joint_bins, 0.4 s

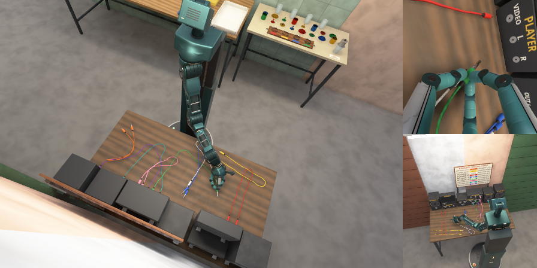R joints -46 17 78 25 -60 61, 471 404 37, 70 31 -64, 65 -66 38, 8, tips 0 -15 152, 6 4 149, -13 7 153. Torso joints 687. Base. Camera 870 305 1374, -47 -10 -88, -39 91 11

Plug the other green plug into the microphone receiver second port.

128 130 115 130 137 122 13 128 123 129 128 128 127 123 132 130 128 128 128 128
